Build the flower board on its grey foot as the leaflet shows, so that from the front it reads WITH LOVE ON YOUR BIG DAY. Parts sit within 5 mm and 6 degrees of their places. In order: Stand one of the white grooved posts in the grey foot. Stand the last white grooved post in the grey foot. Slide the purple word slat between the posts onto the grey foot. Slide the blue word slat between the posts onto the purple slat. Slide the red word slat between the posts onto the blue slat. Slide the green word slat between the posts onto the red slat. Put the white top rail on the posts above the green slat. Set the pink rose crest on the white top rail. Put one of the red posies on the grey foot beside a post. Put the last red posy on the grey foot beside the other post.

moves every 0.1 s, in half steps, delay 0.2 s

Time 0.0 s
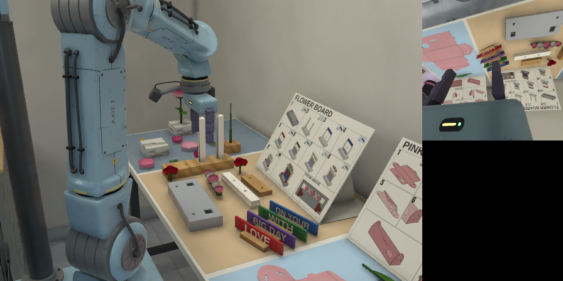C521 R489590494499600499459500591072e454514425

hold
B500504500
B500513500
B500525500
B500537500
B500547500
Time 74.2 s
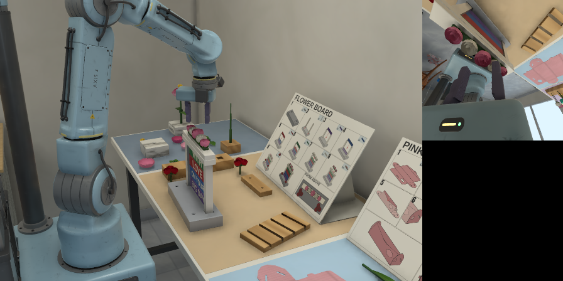C521 R496600545500600499598500479037e438517497

R555528577489484503500
R550536578489484501500
R545540579490484499500
R541544580489482501500
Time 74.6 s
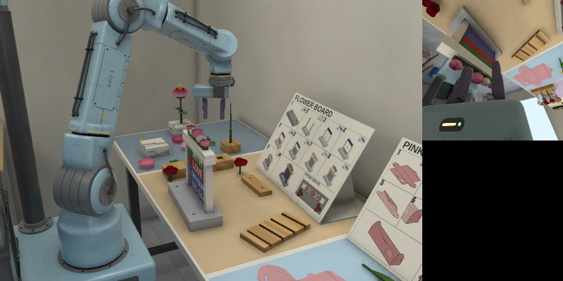C521 R507605561499600490600500490037e448526518

R539548579489484501500
R536550579490484499500
R531550579490484499500
R528552579490484499500
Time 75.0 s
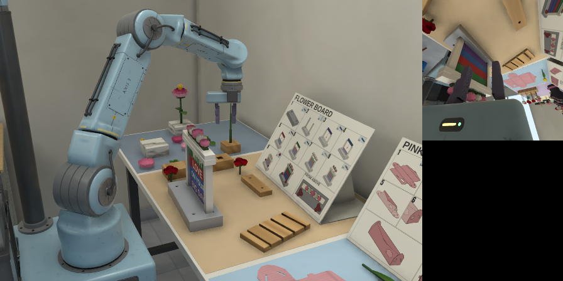C521 R515615578500598482600500503037e457540536

R526556578491484498500
R523560578491484498500
R519564574491484498500
R516568571491486498500
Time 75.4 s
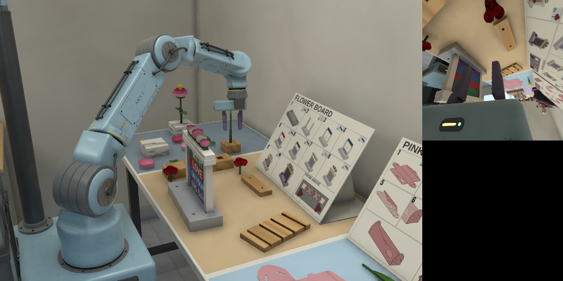C521 R521627596503597474599500515037e465559551

R512566555494488497500
R509560532496492499500
R508544512
R506528503
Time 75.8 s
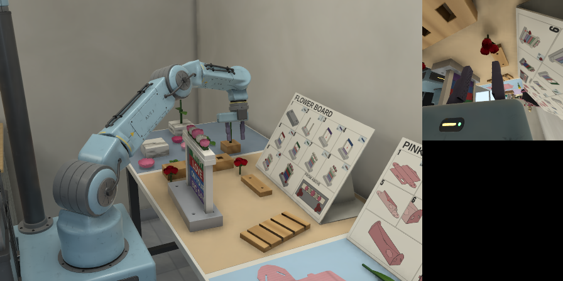C521 R524641607507595470597501523037e470580560

R503514497
hold
hold
hold
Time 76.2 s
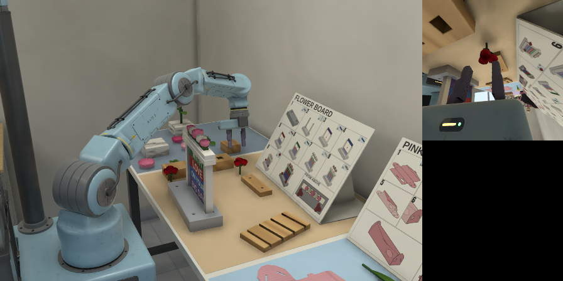C521 R525645607507595470597500524037e471582560

R501512496
R504528493
R504538490
R504540487
R501538487
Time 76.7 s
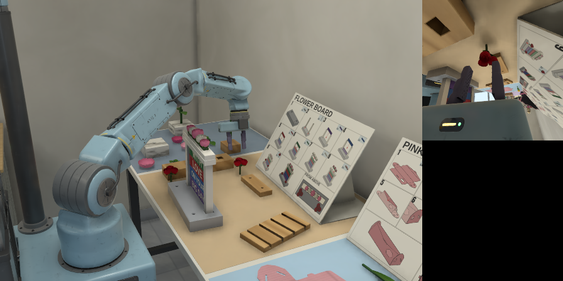C521 R525649606507595470597500524037e471582561

R499534489
R497524492
R497514494
hold
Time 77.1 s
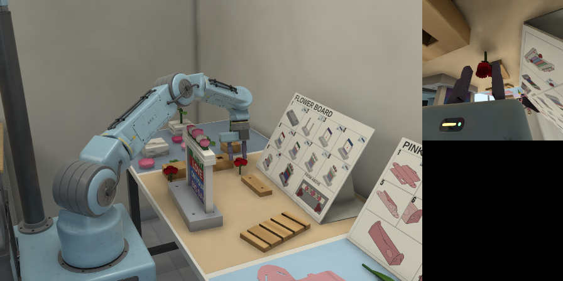C521 R525657604507595470597500524037e471583561

hold
hold
R500500500500500500478
hold
hold
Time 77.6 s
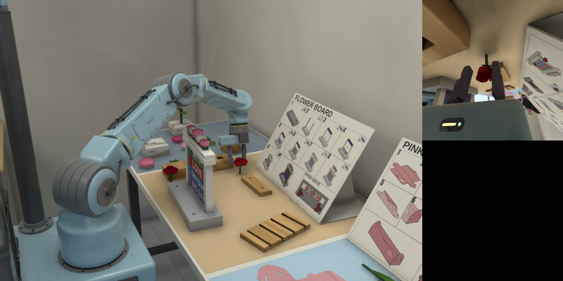C521 R525658603507595470597500524037e471583561

hold
hold
hold
R500490500
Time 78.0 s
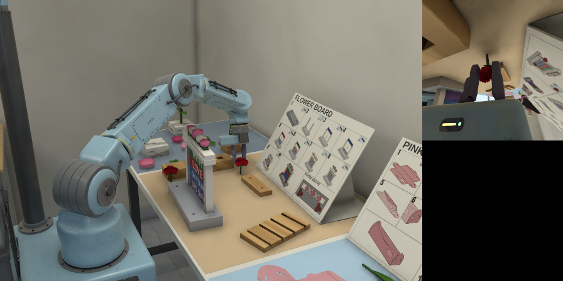C521 R525658603507595470597500524021e471583561

R500472500
R497452500500498500491
R489438501500496500500
R465434500500490500500
